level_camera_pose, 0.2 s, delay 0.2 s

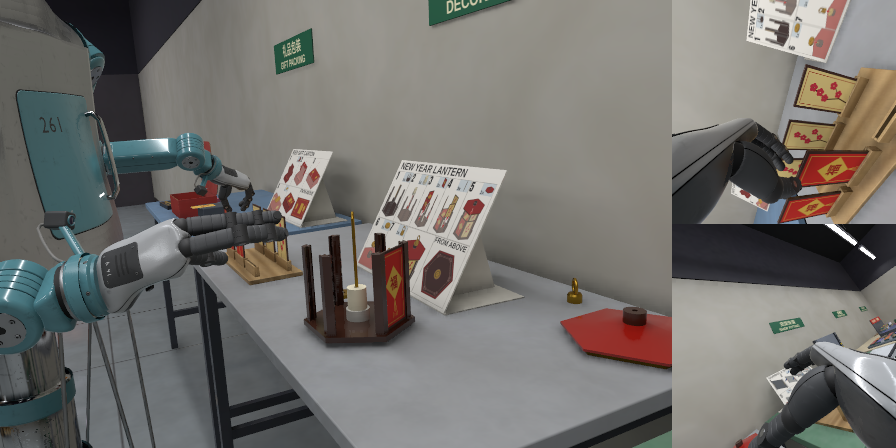R -105 120 546, 76 13 64, 62 -43 -66, 96, tips 15 -12 123, 21 106 124, 4 106 125. L -281 214 1420, -17 82 55, -91 9 -41, 21, tips 15 -29 125, 21 -64 126, 4 -65 125. Base. Camera 385, -1 19 98, 100 7 0
R474530386576513564562457434096t500500500i500500500m500500500 L430553605483582555409509459021t500500500i500500500m500500500 B500500500

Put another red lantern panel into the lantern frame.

L430561605483582554409509459015t500495500i500504499m501501500
